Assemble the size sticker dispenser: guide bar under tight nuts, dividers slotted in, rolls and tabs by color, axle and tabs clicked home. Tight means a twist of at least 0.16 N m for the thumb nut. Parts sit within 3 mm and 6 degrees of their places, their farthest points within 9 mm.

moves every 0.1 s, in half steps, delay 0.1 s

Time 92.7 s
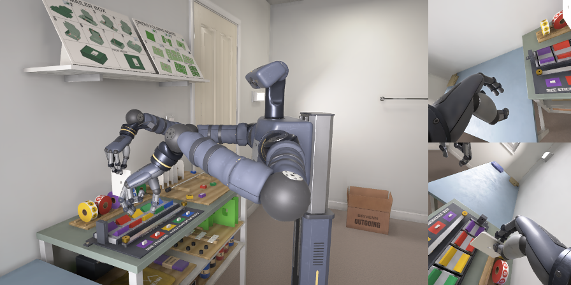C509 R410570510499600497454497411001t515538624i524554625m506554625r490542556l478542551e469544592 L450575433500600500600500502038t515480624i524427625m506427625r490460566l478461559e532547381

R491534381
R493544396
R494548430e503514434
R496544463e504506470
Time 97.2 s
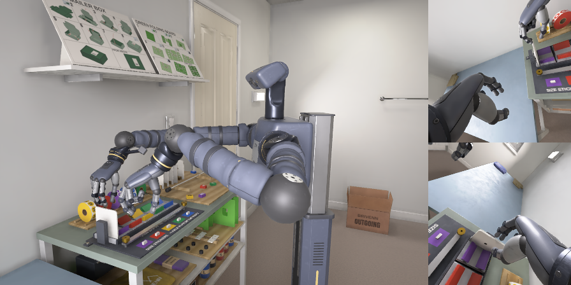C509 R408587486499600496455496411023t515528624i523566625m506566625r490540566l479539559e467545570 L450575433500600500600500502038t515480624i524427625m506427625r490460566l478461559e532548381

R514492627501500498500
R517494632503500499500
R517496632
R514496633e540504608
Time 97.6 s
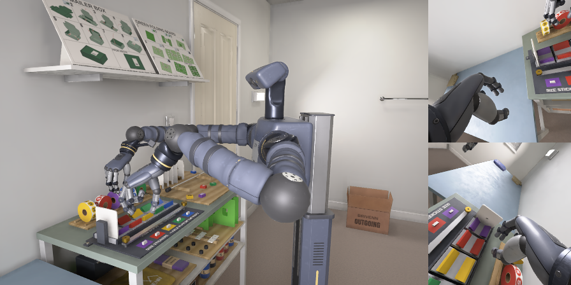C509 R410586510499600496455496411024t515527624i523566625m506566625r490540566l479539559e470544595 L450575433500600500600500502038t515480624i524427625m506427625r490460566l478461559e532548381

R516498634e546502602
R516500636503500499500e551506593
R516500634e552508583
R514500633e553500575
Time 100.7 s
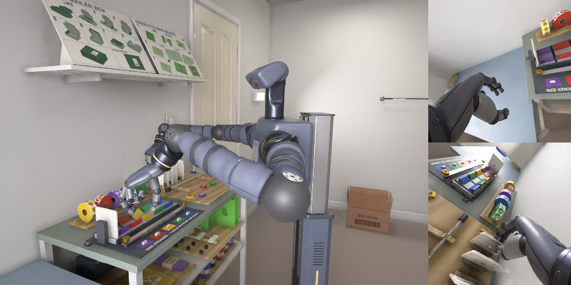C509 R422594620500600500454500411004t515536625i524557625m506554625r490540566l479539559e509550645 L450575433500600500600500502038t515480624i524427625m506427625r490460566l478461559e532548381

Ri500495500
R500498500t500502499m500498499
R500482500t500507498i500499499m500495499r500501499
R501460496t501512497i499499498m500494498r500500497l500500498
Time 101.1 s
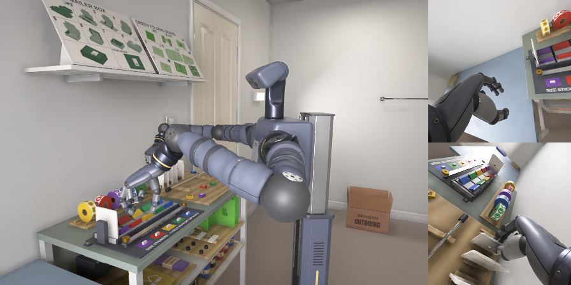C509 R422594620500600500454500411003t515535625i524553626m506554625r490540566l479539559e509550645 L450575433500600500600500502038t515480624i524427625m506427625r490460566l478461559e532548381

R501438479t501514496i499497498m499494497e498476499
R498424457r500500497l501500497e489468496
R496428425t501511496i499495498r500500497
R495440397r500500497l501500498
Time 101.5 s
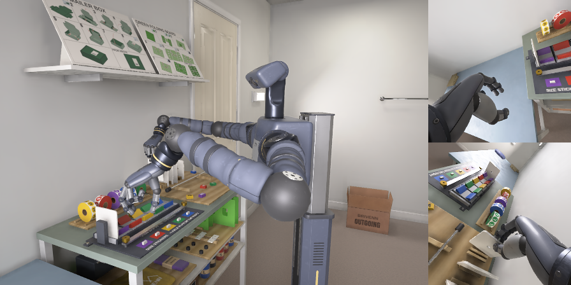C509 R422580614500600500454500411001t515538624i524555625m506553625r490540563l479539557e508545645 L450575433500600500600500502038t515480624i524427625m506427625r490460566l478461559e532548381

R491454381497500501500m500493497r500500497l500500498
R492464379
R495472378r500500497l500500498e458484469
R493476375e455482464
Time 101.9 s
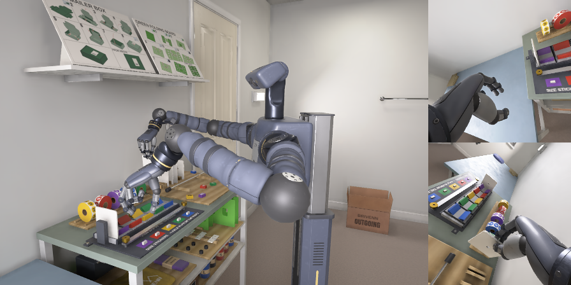C509 R420571588499600499454499411000t515538624i524554625m507553626r491540560l479540554e501543640 L450575433500600500600500502038t515480624i524427625m506427625r490460566l478461559e532548381

R493482375497500501500r499501498l500501498e451488458
R493488375e452490454
R493492375e448492447
R493494375r500501499l500501499e448490440
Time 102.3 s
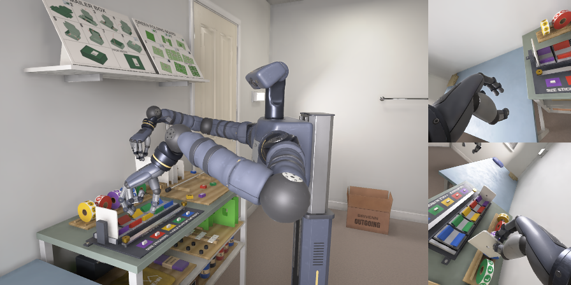C509 R419568561499600498454498411000t515538624i524554625m507553626r490540557l479541552e491539632 L450575433500600500600500502038t515480624i524427625m506427625r490460566l478461559e532548381

R493498375497500501500e448488434
R491502375e453492432
R494506373r500502499e454490423
R493512375499500502500
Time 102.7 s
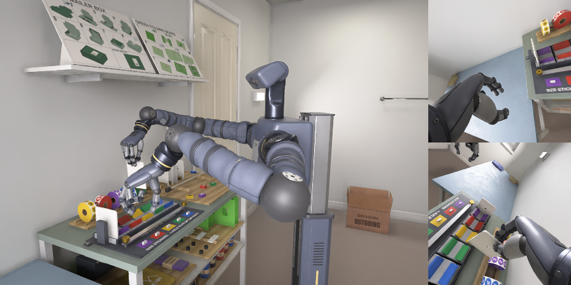C509 R417568534499600497454497411000t515538624i524554625m507553626r490541556l478541551e480537617 L450575433500600500600500502038t515480624i524427625m506427625r490460566l478461559e532548381

R493518377497500503500
R494526380
R495538389e472510415
R494548403e478512421
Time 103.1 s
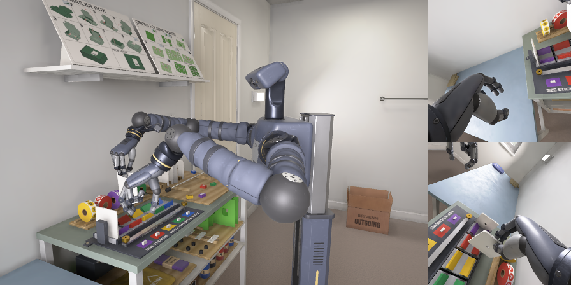C509 R416572508498600496454496411000t515538624i524554625m507553626r490543556l478541551e471537599 L450575433500600500600500502038t515480624i524427625m506427625r490460566l478461559e532548381

R496550435
R499544466
R499528489
R499514497
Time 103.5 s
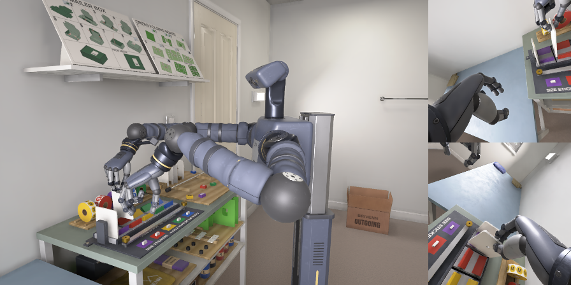C509 R415582495498600496454496411000t515538624i524554625m507553626r490543556l478541551e468541586 L450575433500600500600500502038t515480624i524427625m506427625r490460566l478461559e532548381

R499504502
Rt500510497m499493496
hold
hold
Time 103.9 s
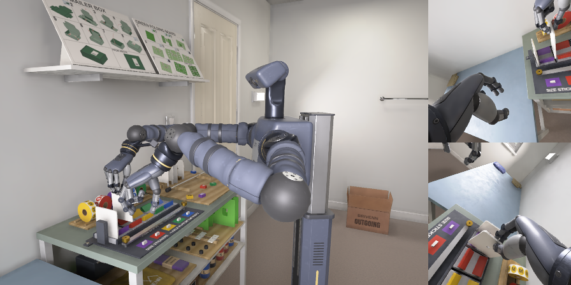C509 R415583495498600496454496411000t515538624i524554625m507553626r490543556l478541551e468542586 L450575433500600500600500502038t515480624i524427625m506427625r490460566l478461559e532548381

hold
R500504500504488506500
R501510498508478507500
R501520498507484504500
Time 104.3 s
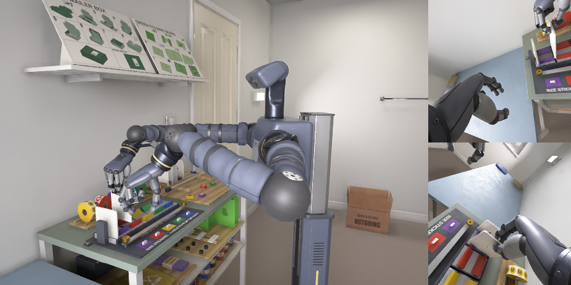C509 R415584495495600498459496409001t515537624i524554625m507552625r490543556l478541551e468542586 L450575433500600500600500502038t515480624i524427625m506427625r490460566l478461559e532548381

R501528498
R500528500
R499524502
R499522502
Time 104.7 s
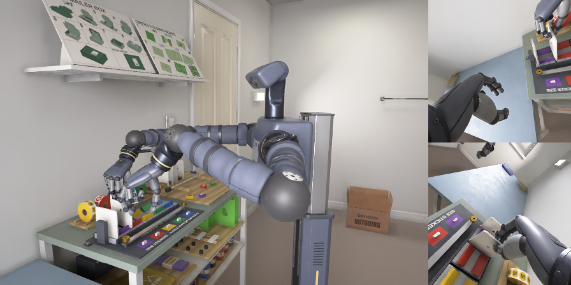C509 R415589495494600500463498407001t515537624i524554625m507552625r490543556l478541551e468545584 L450575433500600500600500502038t515480624i524427625m506427625r490460566l478461559e532548381

R500522500
R500522500
R502520501e501506503
Re498498499
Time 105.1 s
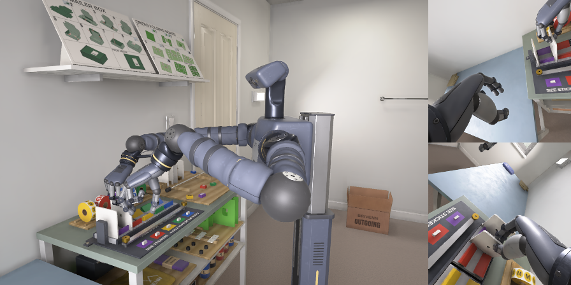C509 R415594495494600500463498407001t515537624i524554625m507552625r490543556l478541551e468548584 L450575433500600500600500502038t515480624i524427625m506427625r490460566l478461559e532548381

R500502500
hold
hold
Rt500508497i499497499m499495497
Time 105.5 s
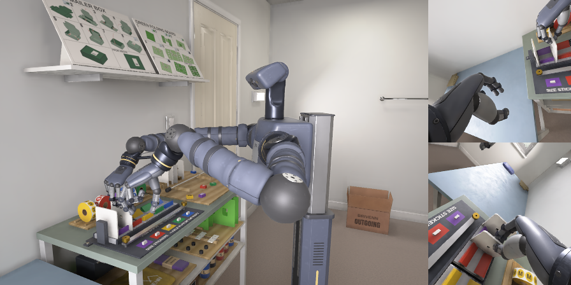C509 R415595495494600500463498407001t515537624i524554625m507552625r490543556l478541551e468548585 L450575433499600500600501502038t515480624i524427625m506427625r490460566l478461559e532548381

R500500500t500503499i500499500m500498499
R500498500t500499500i500501500m500501500
R500496500t500498500i500502500m500502500
R500490500t500497500i500503500m500503500
R500482500t500496500i500504500m500504500
R501472503t500495500i500506500m500509500r500500503l500499501
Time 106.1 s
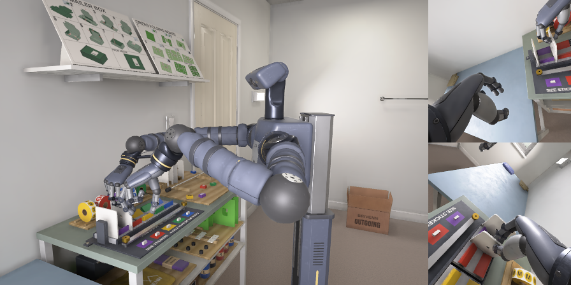C509 R415594495494600500463498407006t515534624i524557625m506555625r490543556l478541551e468547584 L450575433500600500600500502038t515480624i524427625m506427625r490460566l478461559e532548381

R501468503i500506500r500499504l501498505
R500478500r500498507l500499504
Rr500499504l500499503
Rr499501503l500500502
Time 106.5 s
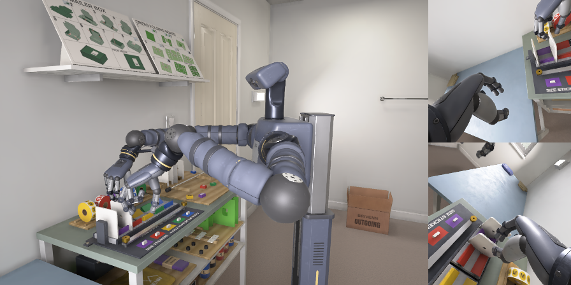C509 R415589495494600500463498407018t515530624i524563625m506563625r490541562l478540555e468545585 L450575433500600500600500502038t515480624i524427625m506427625r490460566l478461559e532548381

Rr500500502
Rr500500502l501500502
R501498504t500497500i500503500m500503500
R502494520r500500502l500500502
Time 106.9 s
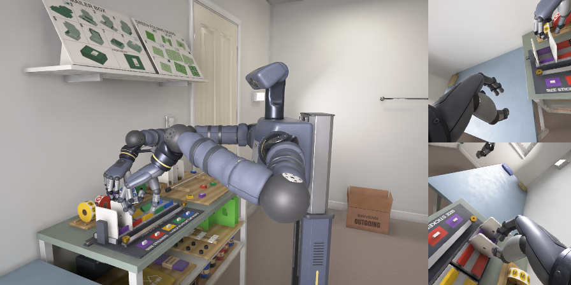C509 R415589495494600500463498407018t515530624i524563625m506563625r490541564l478540557e468545584 L450575433500600500600500502038t515480624i524427625m506427625r490460566l478461559e532548381

R505488542r500499501
R507486574r500499501e513490568
R510488602498502499500
R512490622499504497500
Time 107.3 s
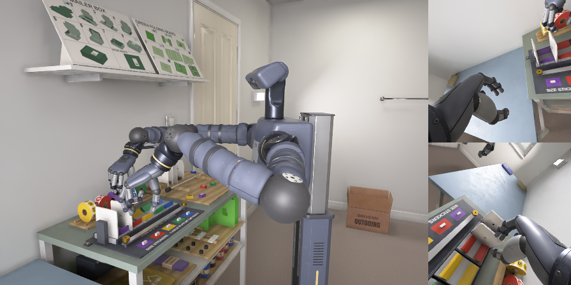C509 R416586506494600500463498407024t515527624i524566625m506566625r490540566l478540559e469544593 L450575433500600500600500502038t515480624i524427625m506427625r490460566l478461559e532548381

R514494629
R512496628501502498500e548504596
R512500628501502498500e552504589
R514500629501502496500e555500582
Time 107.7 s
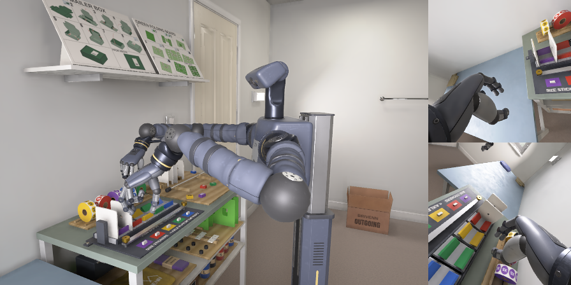C509 R418585534495600499461497408024t515527624i524566625m506566625r490540566l478540559e478545615 L450575433500600500600500502038t515480624i524427625m506427625r490460566l478461559e532548381

R514500629501502496500
R512498628501502498500
R512500628501502498500
R512502628501502498500
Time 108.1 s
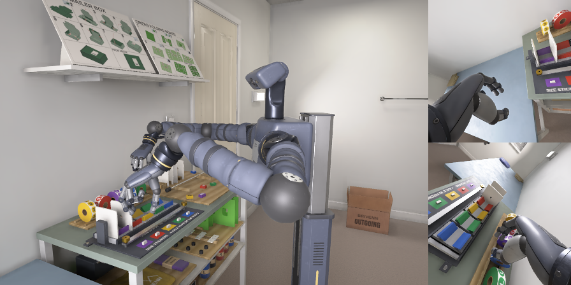C509 R421585562496600500459498409024t515527624i524566625m506566625r490540566l478540559e491546631 L450575433500600500600500502038t515480624i524427625m506427625r490460566l478461559e532548381

R512502628501502498500e556496546
R511500630499502496500
R514500629
R514504629501504498500
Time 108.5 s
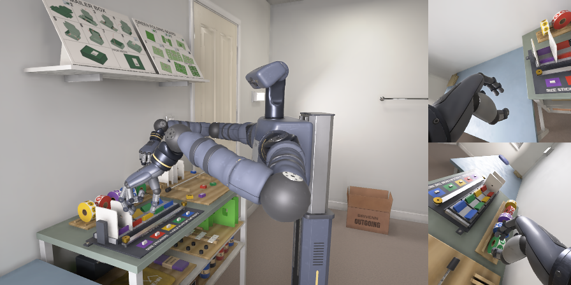C509 R424585590498600499458498409024t515527624i524566625m506566625r490540566l478540559e503546642 L450575433500600500600500502038t515480624i524427625m506427625r490460566l478461559e532548381

R512502628
R512502622501502498500
R511502613501502498500e520494511
R508502589501502498500e511492506
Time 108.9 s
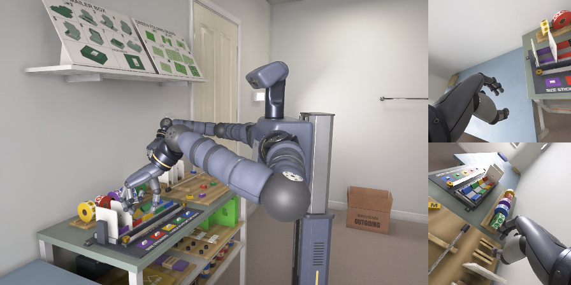C509 R427586617499600499456498410024t515527624i524566625m506566625r490540566l478540559e512547647 L450575433500600500600500502038t515480624i524427625m506427625r490460566l478461559e532548381

R506500563
R503502535
R501502515
R499500504
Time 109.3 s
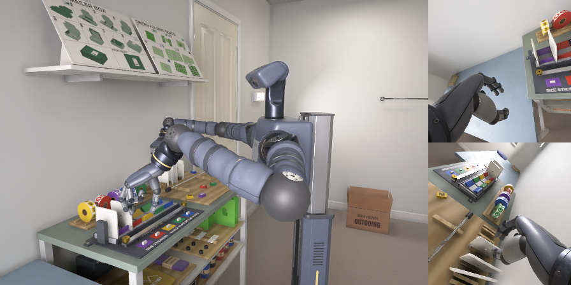C509 R428586629499600499455499411024t515527624i524566625m506566625r490540566l478540559e514546648 L450575433500600500600500502038t515480624i524427625m506427625r490460566l478461559e532548381

hold
hold
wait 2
R499514502501502498500t500505500i500497500m500495500
R499530504501504498500
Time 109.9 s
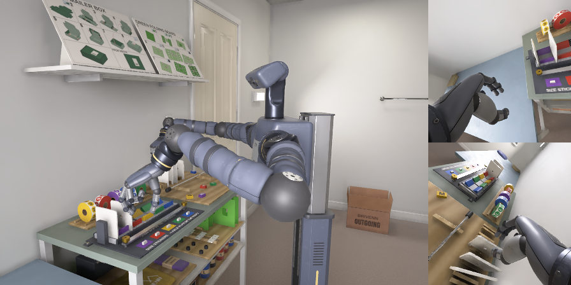C509 R428586629499600499455499410024t515527624i524566625m506566625r490540566l478540559e513546648 L450575433500600500600500502038t515480624i524427625m506427625r490460566l478461559e532548381

R499536502t500505500i500496500m500495500
R499532502t500504500i500496500m500495500
R500520500t500504500i500496500m500495500
R500508500t500504500i500496500m500495500
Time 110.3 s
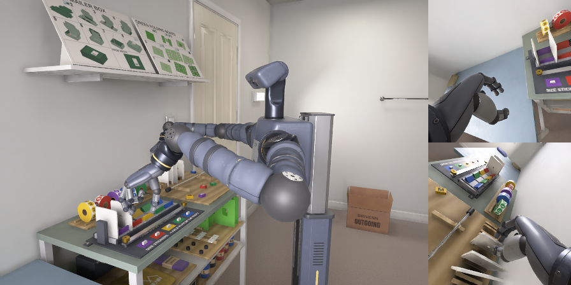C509 R428593630500600500454500411013t515533624i524562625m506560625r490540566l478540559e513548648 L450575433500600500600500502038t515480624i524427625m506427625r490460566l478461559e532548381

R501502498t500504500i500496500m500495500
Rt500504500i500496500m500495500
R500500500t500504500i500496500m500497500
Rt500499499i500496500m500500499
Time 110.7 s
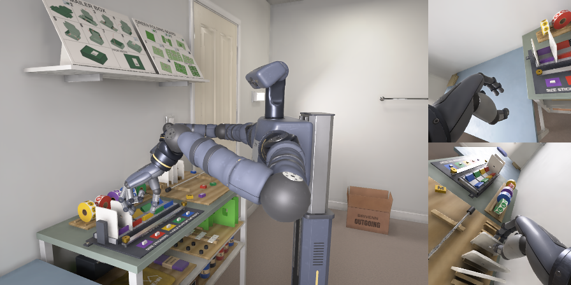C509 R427594629500600500454500411004t515537625i524557625m507555626r490540566l478540559e513549648 L450575433500600500600500502038t515480624i524427625m506427625r490460566l478461559e532548381

R500498500t500499499i500496500
R500480500t500503499i500499500m500498499
R499458496t500509498i499500499m499495499r500500499
R499438477t501514496i499498498m499494498r500500497l501500498
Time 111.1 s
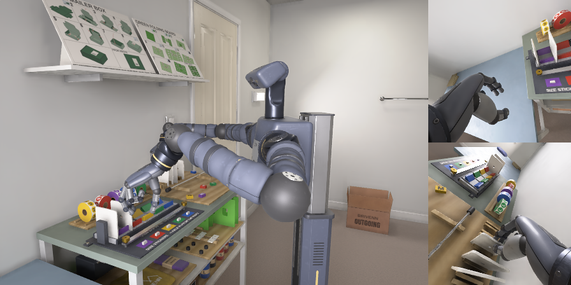C509 R427593629500600500454500411003t515536624i524554626m507554625r490540566l478540559e513548648 L450575433500600500600500502038t515480624i524427625m506427625r490460566l478461559e532548381

R499426451t501514496i499496498m499493497
R498432417t501512496i499494498r500500497l501501497e491478497
R496448391r500500497e485480495
R495464376498500499500r500500497l500500498e479488489
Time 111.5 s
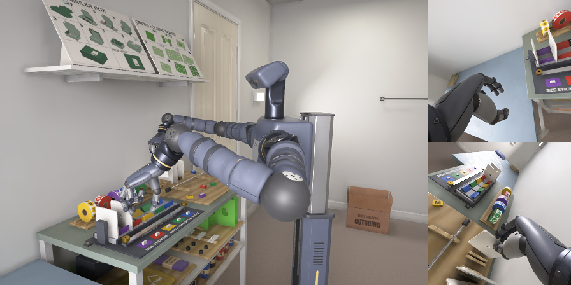C509 R427579619500600500454500411000t515539624i524555625m506553626r490540563l479540557e512544647 L450575433500600500600500502038t515480624i524427625m506427625r490460566l478461559e532548381

R495474372r500500497l500500498e470496483
R495482372497500501500e465492478
R495488372r500501497l500501498
R496492372497500501500
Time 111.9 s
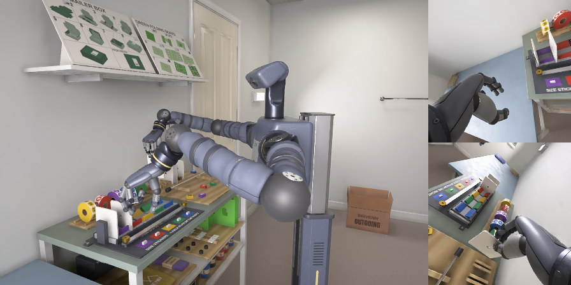C509 R426573592500600499454499411000t515539624i524555625m506553626r490540559l479540554e506542644 L450575433500600500600500502038t515480624i524427625m506427625r490460566l478461559e532548381

R495494370
R495500370497500501500r499501498l500501498
R495504370497500501500e445492450
R496506372497500501500e446492446
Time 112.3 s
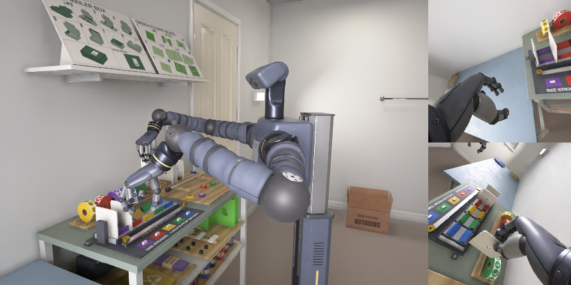C509 R425572564499600498454498411000t515539624i524555625m506553626r490541557l478541552e495542635 L450575433500600500600500502038t515480624i524427625m506427625r490460566l478461559e532548381

R496508372t500511497m500493496r500502499e445490437
R496514372497500501500
R494518373
R495524378497500501500
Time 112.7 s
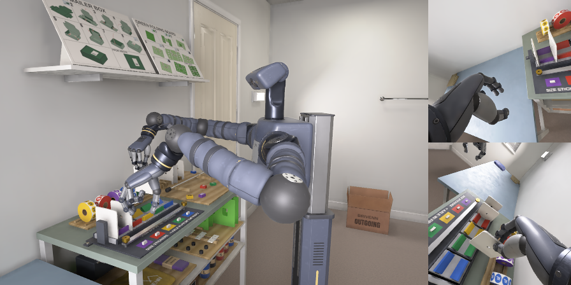C509 R424574537499600497454497411000t515538625i524555625m507553625r490543555l478542551e482540621 L450575433500600500600500502038t515480624i524427625m506427625r490460566l478461559e532549381

R496532391e461506428
R500532420e472508444
R499530451e484510465 Le503498499
R499522478e494508485
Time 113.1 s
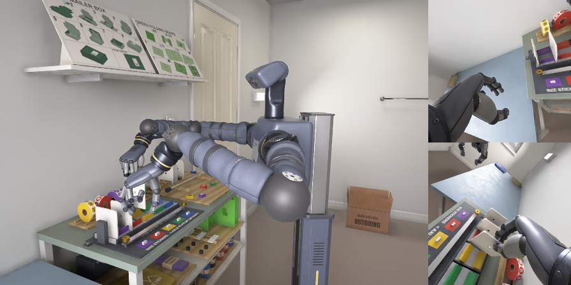C509 R423580513499600496454496411000t515538625i524555625m507553625r490543555l478542551e474541606 L450575433500600500600500502038t515480624i524427625m506427625r490460566l478461559e532547381

R500512494497500501500
R500502500
hold
R500500500
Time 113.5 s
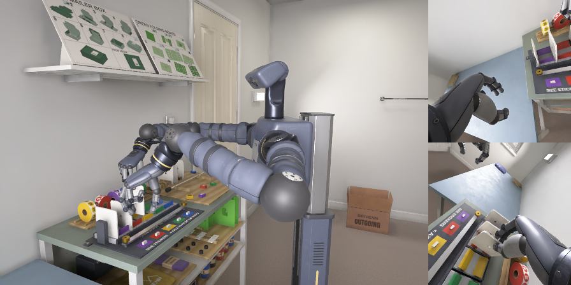C509 R423583510498600495454495411000t515538625i524555625m507553625r490543555l478542551e473542604 L450575433500600500600500502038t515480624i524427625m506427625r490460566l478461559e532548381

hold
hold
hold
R500504500508492503500
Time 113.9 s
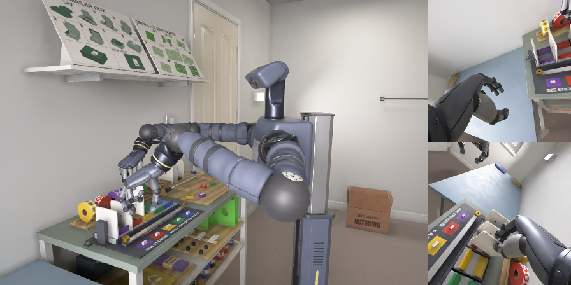C509 R423583510498600495454495411000t515538625i524555625m507553625r490543555l478542551e473543604 L450575433500600500600500502038t515480624i524427625m506427625r490460566l478461559e532548381

R500508500514484503500
R501518498510488501500
R500526500
R499528502
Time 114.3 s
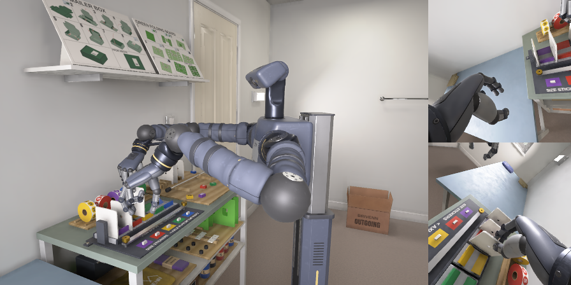C509 R423586510497600501461500408000t515538625i524555625m507553625r490543555l478542551e472542601 L450575433500600500600500502038t515480624i524427625m506427625r490460566l478461559e532548381

R499524502
R500522500
R503522499
R503522499
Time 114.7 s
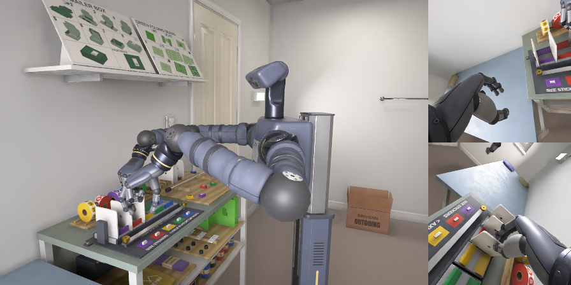C509 R423592510497600501461500408000t515538625i524555625m507553625r490543555l478542551e472546601 L450575433500600500600500502038t515480624i524427625m506427625r490460566l478461559e532548381

R500520500
R499512502
hold
hold
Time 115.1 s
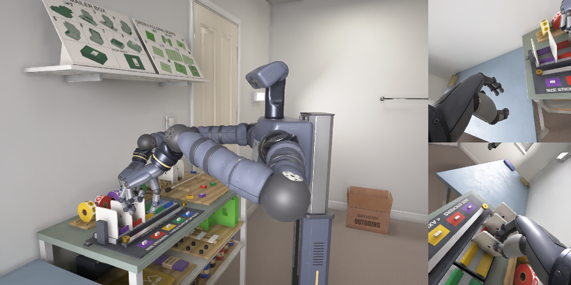C509 R423595510497600501461500408000t515538625i524554625m507553625r490543555l478542551e472548601 L450575433500600500600500502038t515480624i524427625m506427625r490460566l478461559e532548381

Rt500506498i499498499m499496498
R500498500t501500500i500499500m500499500
Rt500498500i500502500m500501500
R500496500t500498500i500503500m500503500
R500490500t500497500i500504500m500504500
R500482500t500493500i500508500m500509500r500499502l500499501
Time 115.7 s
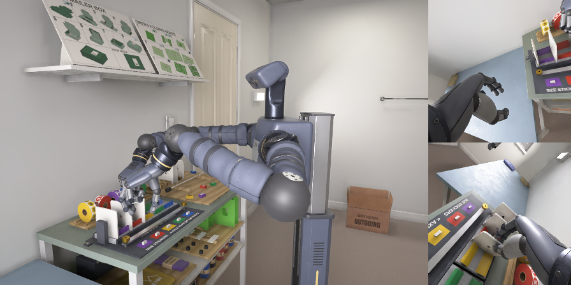C509 R423595510497600501461500408004t515536625i524556625m507555625r490543555l478542551e472548601 L450575433500600500600500502038t515480624i524427625m506427625r490460566l478461559e532548381

R500474500i500506500r500496504l501498505
R500470500r500499505l500499503e498476499
R500478500t500499499r500499503l501499505e499478497
Rr500501504l501499504e500492500
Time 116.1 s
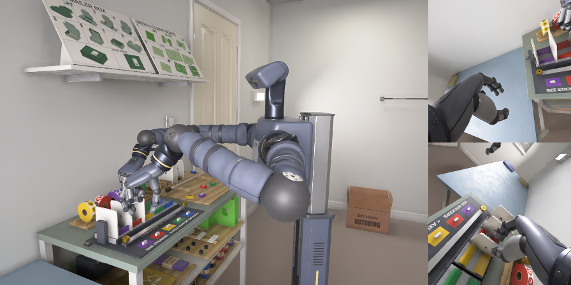C509 R423590510497600501461500408019t515530625i524563625m507563625r490541559l478540555e472545601 L450575433500600500600500502038t515480624i524427625m506427625r490460566l478461559e532548381

R502498501r500500504
Rl500500502
R501498504t500498500i500503500m500503500r500500502l500500501
R504492520
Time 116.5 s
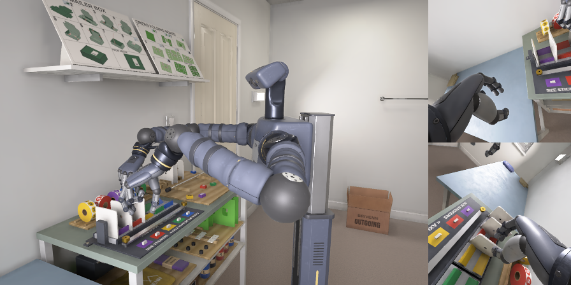C509 R423589510497600501461500408019t515530624i524564625m507564626r490541564l479539559e472543601 L450575433500600500600500502038t515480624i524427625m506427625r490460566l478461559e532548381

R506486544500502500500i500502500m500502500r500499501
R511484580500504500500r500499501
R516486609500506500500
R521488627501508498500
